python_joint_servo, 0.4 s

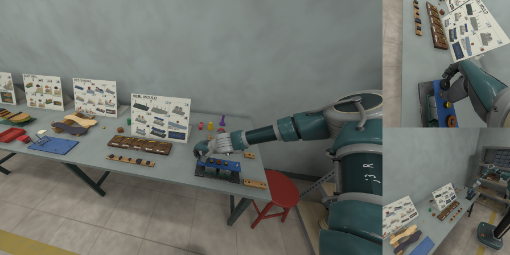R joints 107 40 -138 109 -132 23 -119, 531 -90 106, 1 -1 -100, 79 61 0, 34, tips 15 22 125, 24 71 125, 6 71 125, -10 40 66, -21 39 59. Torso joints 738. Base. Camera 138 -10 668, 75 -5 -66, -7 -100 0
arm.servo_j([1.868, 0.701, -2.409, 1.906, -2.301, 0.406, -2.073])
arm.gripper.move(0.034)
arm.move_thumb(0.015, 0.022, 0.125)
arm.move_index(0.024, 0.071, 0.125)
arm.move_middle(0.006, 0.071, 0.125)
arm.move_ring(-0.010, 0.040, 0.066)
arm.move_little(-0.021, 0.039, 0.059)
torso.move(0.738)
base.move(0.000, 0.000, 0.000)

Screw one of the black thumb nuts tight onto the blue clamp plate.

arm.servo_j([1.811, 0.741, -2.318, 1.919, -2.303, 0.502, -2.066])
arm.gripper.move(0.012)
arm.move_thumb(0.015, 0.024, 0.124)
arm.move_index(0.024, 0.062, 0.125)
arm.move_middle(0.006, 0.063, 0.125)
torso.move(0.736)
